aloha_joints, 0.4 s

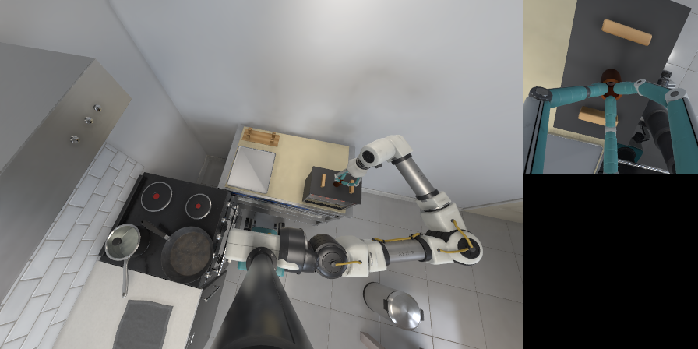R joints 110 81 -100 117 -84 97 53, 375 -353 302, 0 0 -100, -95 30 -1, 9, tips 0 -11 199, 9 6 200, -10 5 199. Torso joints 493. Camera 30 -3 1133, 36 6 -93, 14 -99 -1
[1.918, 1.422, -1.746, 2.040, -1.461, 1.697, 0.921, 0.05, 0.000, -0.011, 0.199, 0.009, 0.006, 0.200, -0.010, 0.005, 0.199, 0.493]

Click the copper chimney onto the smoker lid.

[1.894, 1.428, -1.757, 2.042, -1.481, 1.669, 0.915, 0.05, 0.000, -0.011, 0.199, 0.009, 0.006, 0.199, -0.010, 0.006, 0.200, 0.493]
